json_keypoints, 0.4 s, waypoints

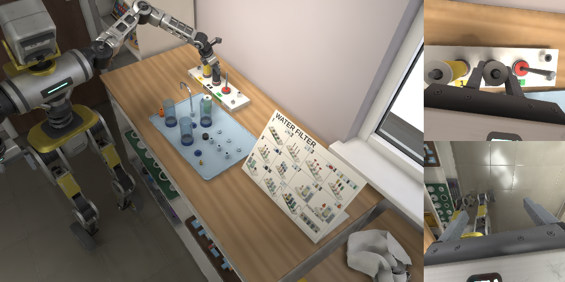R 288 -283 298, 0 0 -100, 0 -100 0, 110. L 213 744 120, 17 39 -90, 92 -39 0, 39. Base. Camera 1129 -305 1111, -45 50 -74, 74 67 0
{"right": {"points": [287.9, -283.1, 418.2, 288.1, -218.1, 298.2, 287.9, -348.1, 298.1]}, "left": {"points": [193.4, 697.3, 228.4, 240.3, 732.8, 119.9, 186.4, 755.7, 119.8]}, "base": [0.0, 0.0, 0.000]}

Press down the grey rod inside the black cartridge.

{"right": {"points": [287.7, -283.3, 418.2, 287.9, -218.2, 298.2, 287.7, -348.2, 298.2]}, "left": {"points": [193.7, 698.3, 229.9, 247.2, 730.0, 120.8, 179.5, 758.7, 120.8]}}
